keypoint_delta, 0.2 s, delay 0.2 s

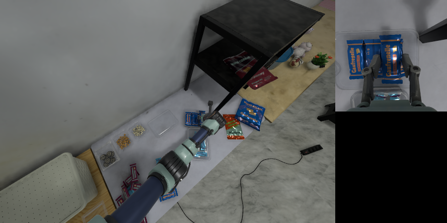R 246 725 290, 4 90 42, 100 0 -9, 47. Base. Camera 798, 0 91 42, 100 0 0

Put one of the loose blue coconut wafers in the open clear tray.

R501517509504500500495500501 B500500500
